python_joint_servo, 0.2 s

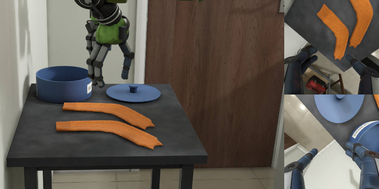R joints 32 15 73 -38 -100 -74, 427 -515 124, 0 0 -100, 77 64 0, 72, tips 0 -45 146, 12 44 147, -12 44 147. L joints -26 33 51 32 -109 56, 536 -63 169, 0 0 -100, -90 -43 0, 72, tips 0 45 146, 12 -44 147, -12 -44 147. Torso joints 813. Base. Camera 887 1009 523, -35 -87 -33, -93 36 4
right.servo_j([0.558, 0.254, 1.273, -0.665, -1.744, -1.294])
right.gripper.move(0.072)
right.move_thumb(0.000, -0.045, 0.146)
right.move_index(0.012, 0.044, 0.147)
right.move_middle(-0.012, 0.044, 0.147)
left.servo_j([-0.454, 0.584, 0.894, 0.560, -1.903, 0.972])
left.gripper.move(0.072)
left.move_thumb(0.000, 0.045, 0.146)
left.move_index(0.012, -0.044, 0.147)
left.move_middle(-0.012, -0.044, 0.147)
torso.move(0.813)
base.move(0.000, 0.000, 0.000)

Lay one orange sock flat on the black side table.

right.servo_j([0.491, 0.212, 1.331, -0.696, -1.566, -1.526])
right.gripper.move(0.050)
right.move_thumb(0.000, -0.033, 0.146)
right.move_index(0.012, 0.032, 0.147)
right.move_middle(-0.012, 0.032, 0.147)
left.servo_j([-0.486, 0.488, 1.008, 0.643, -1.771, 1.203])
left.gripper.move(0.052)
left.move_thumb(0.000, 0.034, 0.146)
left.move_index(0.012, -0.032, 0.147)
left.move_middle(-0.012, -0.032, 0.147)
